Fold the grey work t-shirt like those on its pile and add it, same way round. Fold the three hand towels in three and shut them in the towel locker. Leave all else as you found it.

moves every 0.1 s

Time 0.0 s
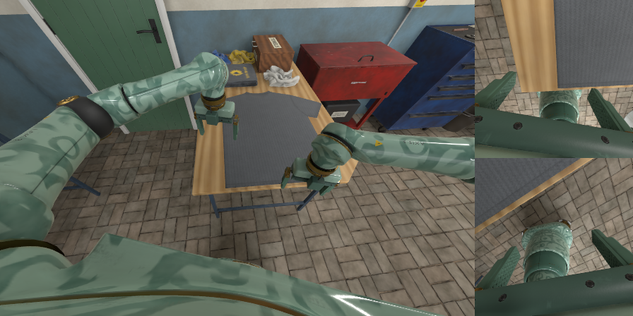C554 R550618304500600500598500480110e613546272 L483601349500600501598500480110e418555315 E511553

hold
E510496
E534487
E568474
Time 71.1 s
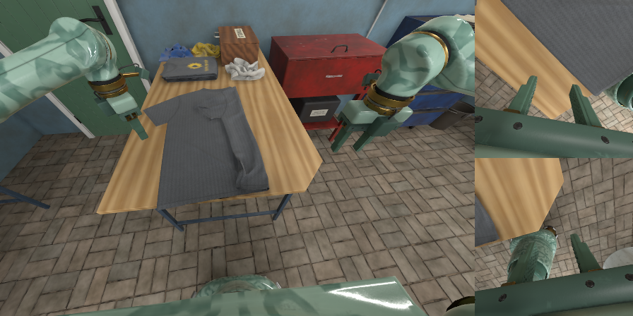C553 R570579317500600500600500505050e626529272 L426582337500600500568500427050e385539278 E495552

B501515488
B501509493
hold
B500503498
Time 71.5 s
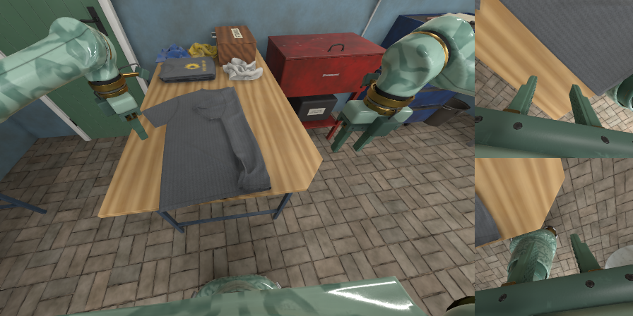C553 R570579317500600500600500505050e625529271 L426582337500600500568500427050e385539279 E495552

B499507495
B499512491
B499517489
B499521486
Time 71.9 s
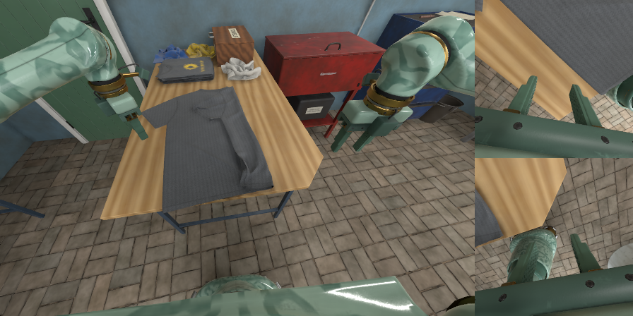C553 R570579317499600500600501505050e626529272 L426582337500600500568500427050e385539278 E495552

B498526482
B498531478
B498535475
B498539473
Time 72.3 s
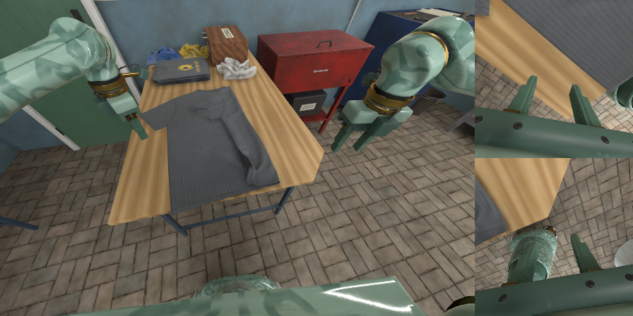C553 R570579317499600500600501505050e627529273 L426582337500600500568500427050e386539278 E495552

B498543470
B498546468
B498550465
B497553463
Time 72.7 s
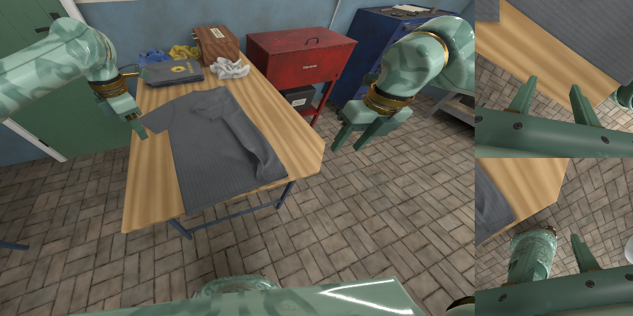C553 R570579317499600500600501505050e627529274 L426582337500600500568500427050e386539278 E495552

B497556461
B498560459
B498561458
B498563456
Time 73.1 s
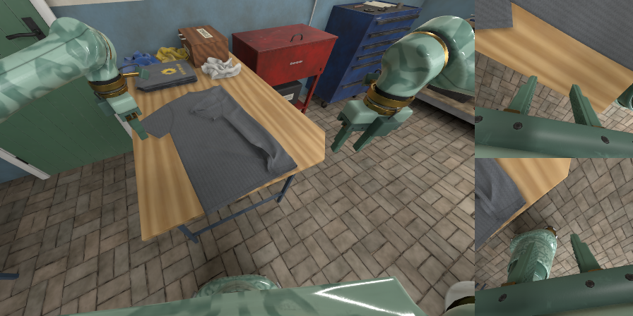C553 R570579317499600500600501505050e628529274 L426582337500600500568500427050e387539277 E495552

B498564456
B497566455
B497566454
B498568452
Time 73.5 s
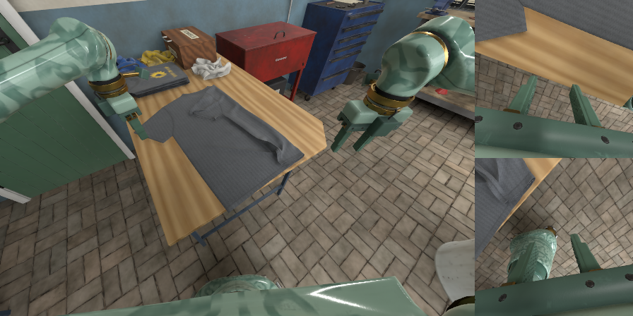C553 R570579318500600500600500505050e628529274 L426582337500600500568500427050e387539278 E495552

B498567454
B498568453
B497567454
B497567454
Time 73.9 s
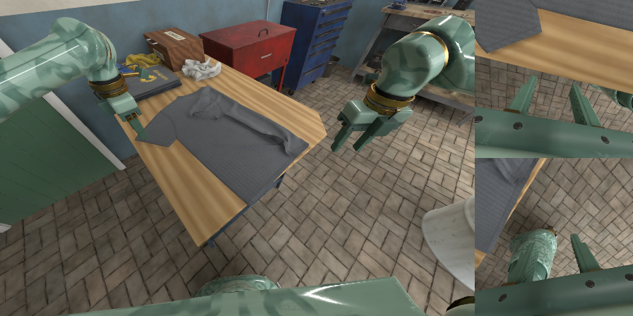C553 R570579317499600500600501505050e628529274 L426582337500600500568500427050e387539277 E495552

B498565455
B498563456
B498560458
B498558460
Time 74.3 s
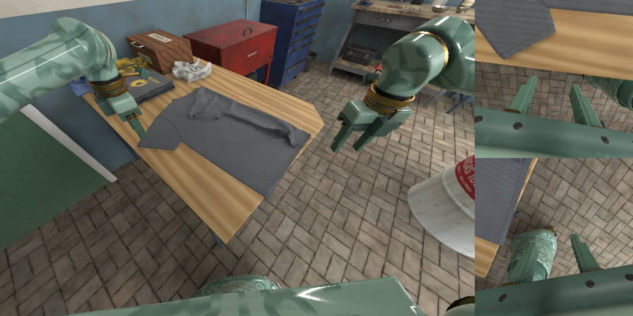C553 R570579317499600500600501505050e627529274 L426582337500600500568500427050e386539277 E495552

B497557461
B497554463
B498549466
B498547467
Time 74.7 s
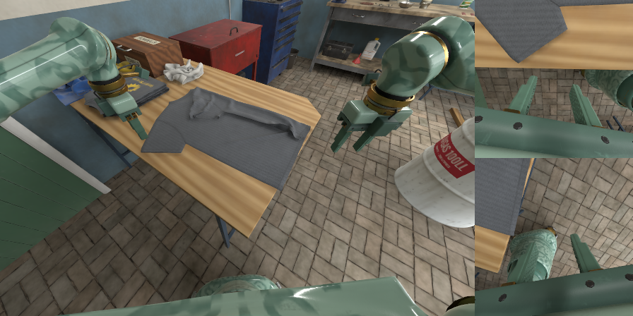C553 R570579317500600500600500505050e627529273 L426582337500600500568500427050e386539278 E495552

B498542471
B498539473
B498534476
B498530479
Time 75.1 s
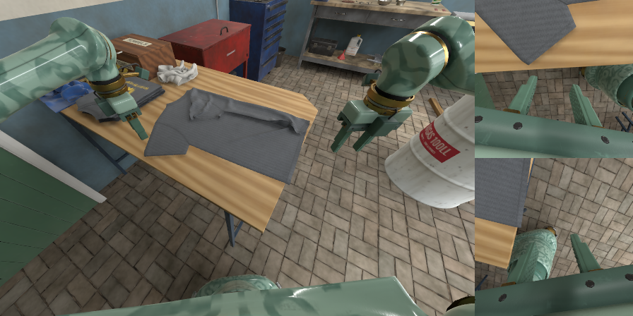C553 R570579317500600500600500505050e626529273 L426582337500600500568500427050e385539278 E495552

B499526482
B499521485
B499516489
B499512492
